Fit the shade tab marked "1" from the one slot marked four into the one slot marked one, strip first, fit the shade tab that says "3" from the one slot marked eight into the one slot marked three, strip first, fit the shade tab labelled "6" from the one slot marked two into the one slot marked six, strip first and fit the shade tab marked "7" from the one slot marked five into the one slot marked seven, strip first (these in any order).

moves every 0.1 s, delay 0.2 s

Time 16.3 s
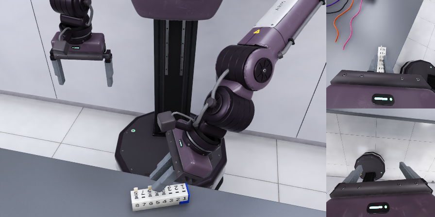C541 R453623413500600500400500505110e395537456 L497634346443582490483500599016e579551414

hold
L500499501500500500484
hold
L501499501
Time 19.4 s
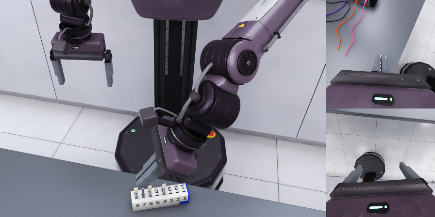C541 R453623413500600500400500505110e395537456 L490629344443582490483500599002e573550413

L501501502
L501502501
L501504501
L501504502
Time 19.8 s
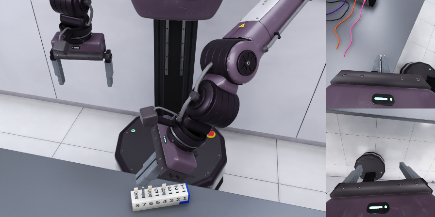C541 R453623413500600500400500505110e395537456 L490630345443582490483500599002e573550413

hold
L501500501
hold
hold
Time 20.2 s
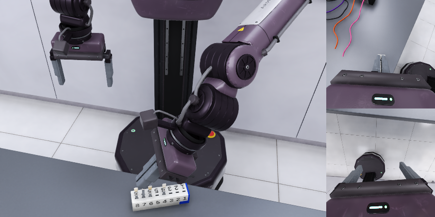C541 R453623413500600500400500505110e395537456 L489632345443582490483500599002e573551413

L501504501
L501508501
L501508501
L501505501
hold
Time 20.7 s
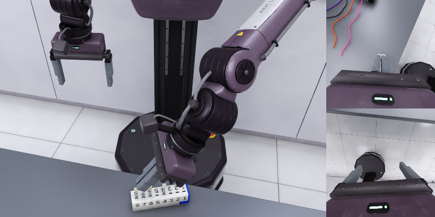C541 R453623413500600500400500505110e395537456 L489634345443582490483500599002e573552413

hold
L501500502
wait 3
L501499501500499500514
hold
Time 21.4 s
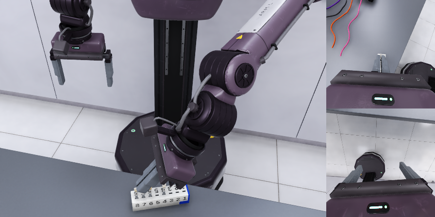C541 R453623413500600500400500505110e395537456 L489636345443582490483500599002e573553413

L501499501500500500500
hold
hold
hold
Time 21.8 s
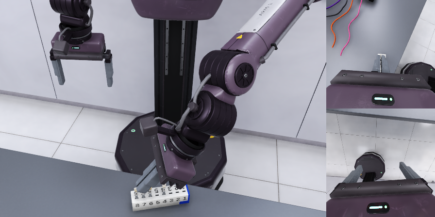C541 R453623413500600500400500505110e395537456 L489636345443582490482500598007e573553413

hold
hold
L501492501
L500485501
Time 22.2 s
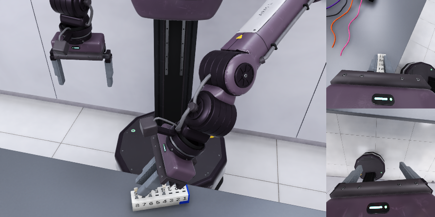C541 R453623413500600500400500505110e395537456 L489636345444582490482500598016e573553413

L495487500
L491493500
L492498500
L497500500
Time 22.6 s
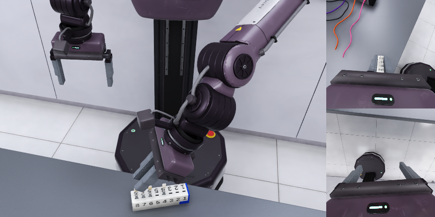C541 R453623413500600500400500505110e395537456 L488631345443582490482500598016e572551413

hold
hold
hold
hold
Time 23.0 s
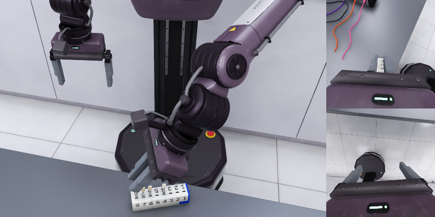C541 R453623413500600500400500505110e395537456 L486631344444582490482500598016e570551413

L501505501
L501511501
L501510501
L501505501
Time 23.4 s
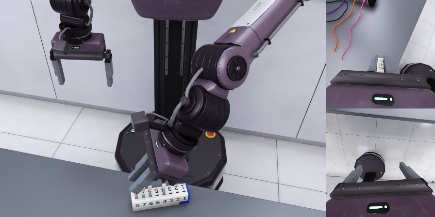C541 R453623413500600500400500505110e395537456 L486633344444582490482500598016e570552413

L501501501
hold
L502499501500500500484
hold
hold
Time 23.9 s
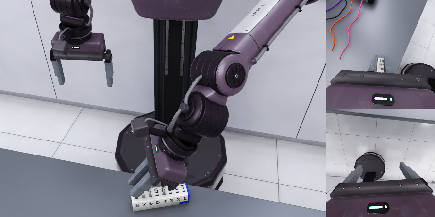C541 R453623413500600500400500505110e395537456 L486635344443582490482500598016e570554412

hold
hold
hold
hold
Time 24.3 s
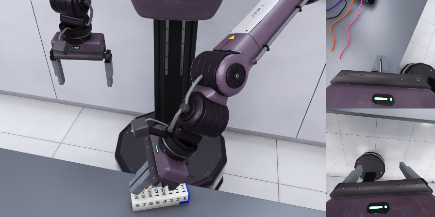C541 R453623413500600500400500505110e395537456 L486635344444582490482500598002e570554412

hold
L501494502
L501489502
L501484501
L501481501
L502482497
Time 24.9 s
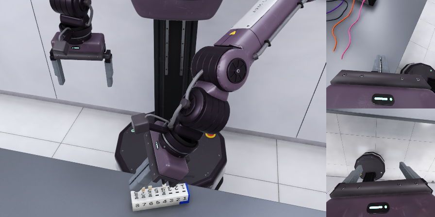C541 R453623413500600500400500505110e395537456 L486632344444582490482500598002e570553413

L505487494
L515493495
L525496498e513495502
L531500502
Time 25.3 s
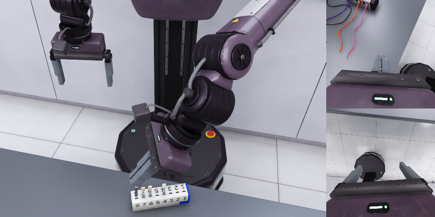C541 R453623413500600500400500505110e395537456 L488626342444582490482500598002e570550413

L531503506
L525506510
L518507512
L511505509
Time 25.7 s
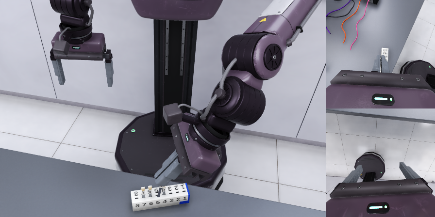C541 R453623413500600500400500505110e395537456 L500627343443582490482500598002e579547415

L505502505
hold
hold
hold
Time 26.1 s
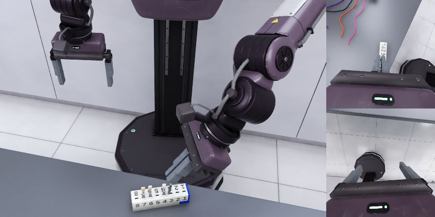C541 R453623413500600500400500505110e395537456 L504629346443582490482500598002e585547416

L500500501501500497500
L500500501501500494500
L500500501501500492500
L501500501501500492500
L501499501500500495500
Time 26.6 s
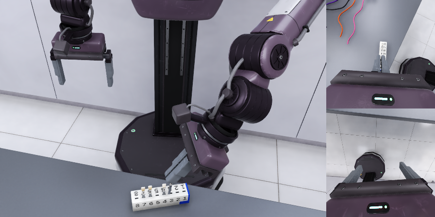C541 R453623413500600500400500505110e395537456 L504629346447584491482500598002e582546416

L501499501500500497500
hold
hold
hold
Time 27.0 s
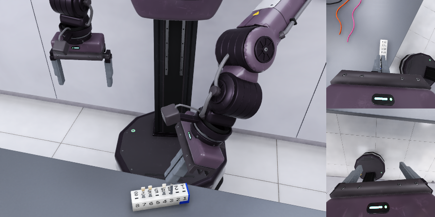C541 R453623413500600500400500505110e395537456 L504629346455589492482500598002e577544415

L500500503
L500501505
L500501505
L500501503
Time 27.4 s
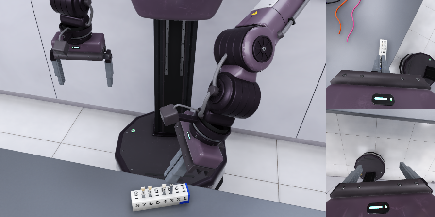C541 R453623413500600500400500505110e395537456 L504630346455589492482500598002e577544415

L501502502
L501502501
L501503501
L501503501
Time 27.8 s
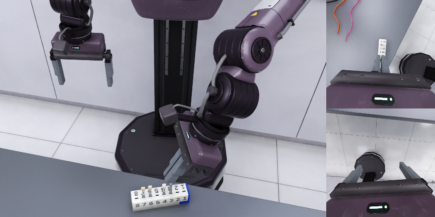C541 R453623413500600500400500505110e395537456 L503631347455589492482500598002e578544415

L501502501
hold
hold
hold
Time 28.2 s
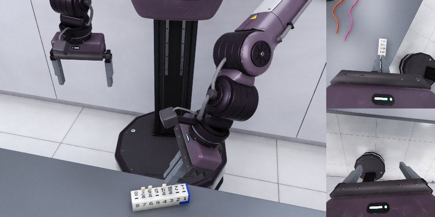C541 R453623413500600500400500505110e395537456 L503632347455589492482500598002e577545415

L501504501
L501509501
L501509502
L501506502
hold
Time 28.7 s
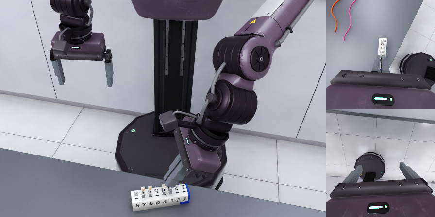C541 R453623413500600500400500505110e395537456 L503635347455589492483500598002e577546415

L501500501
hold
hold
L501500501500500500514
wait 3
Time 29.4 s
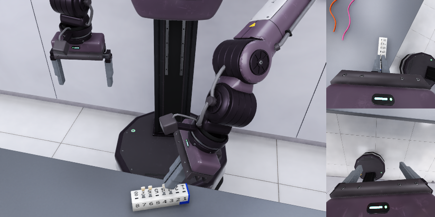C541 R453623413500600500400500505110e395537456 L503636347455589492482500598002e577547414

hold
hold
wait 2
L504492502499500507500e515502502
L506485502498500514500e529502505
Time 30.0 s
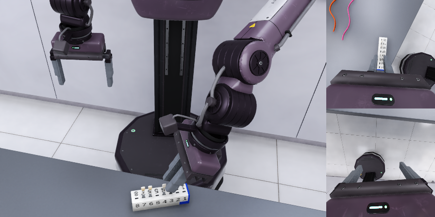C541 R453623413500600500400500505110e395537456 L503636347455589492482500598016e577547414

L498486500498500511500e515504502
L487493499
L486498499
L494500500
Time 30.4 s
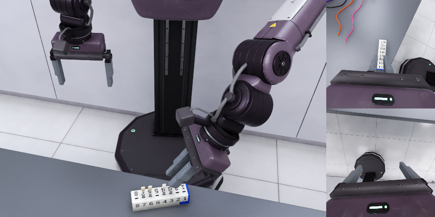C541 R453623413500600500400500505110e395537456 L504632347444582490482500598016e585548416

hold
hold
L501499501
hold
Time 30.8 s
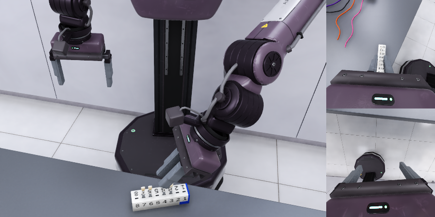C541 R452623413500600500400500505110e395537456 L500631347443582490483500598016e582548415

L500503501
L501509501
L501510501500501500500
L501507501
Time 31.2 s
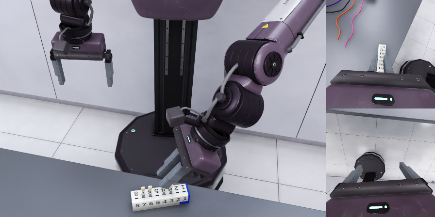C541 R453623413500600500400500505110e395537456 L500632347443582490483500598016e582549415

L501503502
L501501502
hold
L501499501500500500484
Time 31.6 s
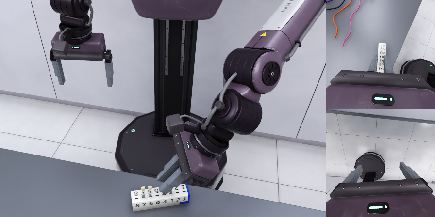C541 R453623413500600500400500505110e395537456 L500635347443582491484500599016e582551414

hold
hold
hold
hold
hold
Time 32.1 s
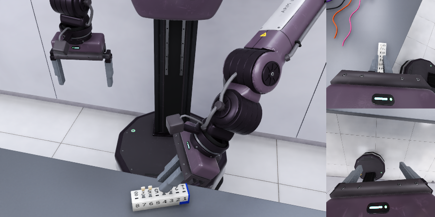C541 R453623413500600500400500505110e395537456 L500636347443582491484500599005e582551414

hold
hold
L501494501
L501489501
L501484502
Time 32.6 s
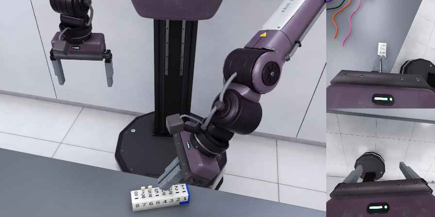C541 R453623413500600500400500505110e395537456 L500635347443582491484500599002e582551414

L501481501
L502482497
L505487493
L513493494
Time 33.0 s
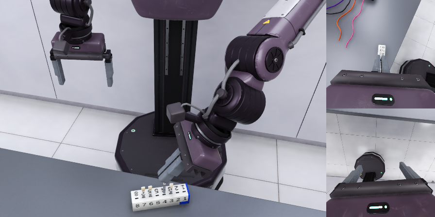C541 R453623413500600500400500505110e395537456 L500628346443582491483500599002e583548415

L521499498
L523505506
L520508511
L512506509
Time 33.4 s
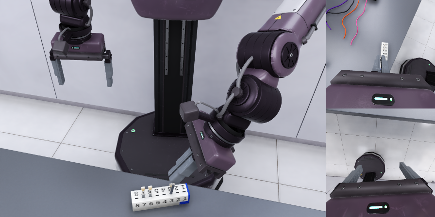C541 R453623413500600500400500505110e395537456 L507627344443582491483500599002e585546416

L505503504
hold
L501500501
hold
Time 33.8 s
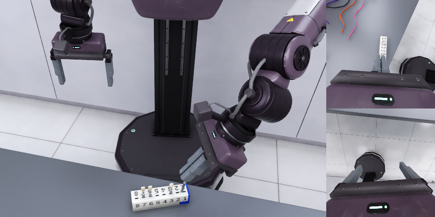C541 R453623413500600500400500505110e395537456 L511629347443582491484500599002e590547418

hold
L500499501500500497500
L500500501501500493500
L500500501501500491500
L500499501501500492500
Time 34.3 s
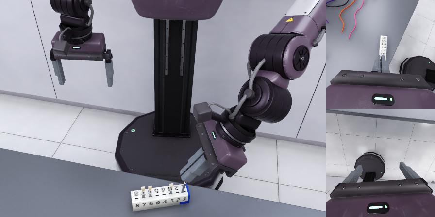C541 R453623413500600500400500505110e395537456 L511629347445583491483500599002e589546417

L500499501501500494500
L501499502501500496500
hold
L501499501
